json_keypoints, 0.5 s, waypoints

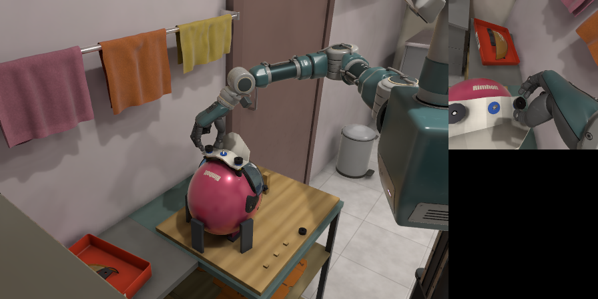R 534 -325 1088, 1 0 -100, 90 43 1, 32, tips 15 23 125, 23 71 125, 6 70 126, -10 40 64, -21 39 58. Base. Camera 330 646 1639, 14 -86 -50, -99 -16 0
{"arm": {"points": [533.6, -324.9, 1207.6, 510.7, -335.9, 1087.5, 557.7, -313.4, 1087.8], "thumb": [14.5, 23.4, 124.5], "index": [23.4, 70.5, 125.2], "middle": [5.8, 70.4, 125.5], "ring": [-9.9, 40.3, 64.5], "little": [-21.2, 38.9, 57.6]}, "base": [0.0, 0.0, 0.000]}

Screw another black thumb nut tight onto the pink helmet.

{"arm": {"points": [534.0, -326.9, 1207.6, 528.9, -351.5, 1087.4, 541.4, -301.7, 1087.7], "thumb": [14.2, 23.3, 124.5], "index": [23.4, 69.7, 125.1], "middle": [5.7, 70.2, 125.3], "ring": [-9.9, 40.3, 65.2], "little": [-20.8, 38.8, 58.6]}, "base": [0.3, 0.2, 0.000]}
